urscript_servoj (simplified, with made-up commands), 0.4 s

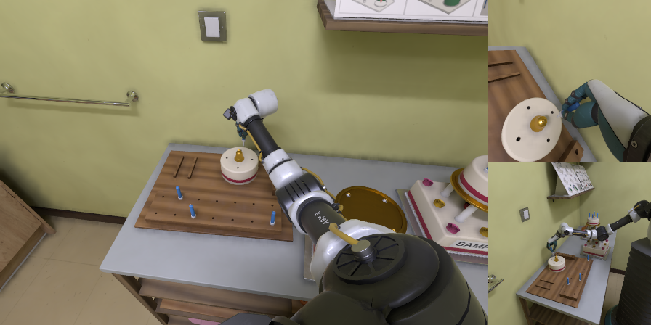R joints 38 32 66 22 -66 6, 595 -524 173, 6 -1 -100, 94 -33 6, 1, tips 15 40 124, 23 52 125, 6 59 126, -10 43 56, -22 42 51. Torso joints 451. Base. Head -41 44. Camera 55 -60 717, 54 -47 -70, -66 -76 0
servoj([0.6633, 0.5590, 1.1449, 0.3830, -1.1536, 0.1116])
rq_move(253)
set_thumb([0.015, 0.040, 0.124])
set_index([0.023, 0.052, 0.125])
set_middle([0.006, 0.059, 0.126])
set_ring([-0.010, 0.043, 0.056])
set_little([-0.022, 0.042, 0.051])
set_torso([0.451])
set_base([0.000, 0.000, 0.0000])
set_head([-0.7150, 0.7664])

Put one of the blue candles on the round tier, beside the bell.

servoj([0.7390, 0.5078, 0.9601, 0.3473, -1.0337, 0.0333])
rq_move(255)
set_thumb([0.015, 0.055, 0.118])
set_index([0.023, 0.048, 0.123])
set_middle([0.006, 0.048, 0.120])
set_ring([-0.010, 0.044, 0.055])
set_little([-0.021, 0.041, 0.051])
set_base([0.000, 0.000, 0.0002])
set_head([-0.7139, 0.7660])
